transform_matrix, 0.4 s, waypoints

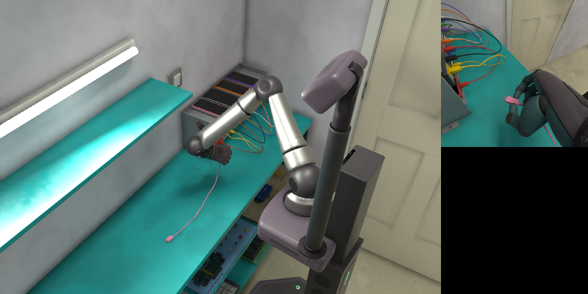R 511 -111 924, 38 -36 -86, -70 -72 -1, 2, tips 18 34 106, 19 57 108, 7 45 63, -10 43 56, -22 42 51. Base. Camera -342 1022 2165, 46 -61 -64, -79 -61 1
matrix: 0.610 -0.698 0.375 0.511 -0.601 -0.716 -0.355 -0.111 0.517 -0.009 -0.856 0.924; gripper: 0.002; thumb: 0.018 0.034 0.106; index: 0.019 0.057 0.108; middle: 0.007 0.045 0.063; ring: -0.010 0.043 0.056; little: -0.022 0.042 0.051
base: 0.000 0.000 0.000

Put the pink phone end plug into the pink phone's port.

matrix: 0.771 -0.417 0.482 0.501 -0.356 -0.909 -0.216 -0.184 0.528 -0.005 -0.849 0.967; gripper: 0.000; thumb: 0.018 0.039 0.103; index: 0.020 0.050 0.104; ring: -0.010 0.043 0.055; little: -0.021 0.042 0.051
base: 0.000 0.000 -0.001
